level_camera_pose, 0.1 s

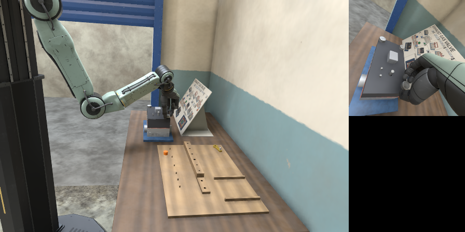R -12 403 1203, 0 100 -1, 34 0 94, 31, tips 19 31 148, 31 81 150, 8 81 150, -13 49 79. Base. Camera 1343, 2 32 95, 100 -7 0
R497601551500600499534500594031t500500500i500500500m500500500r500500500 B500500500

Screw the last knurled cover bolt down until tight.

R497601551500600500498500600031
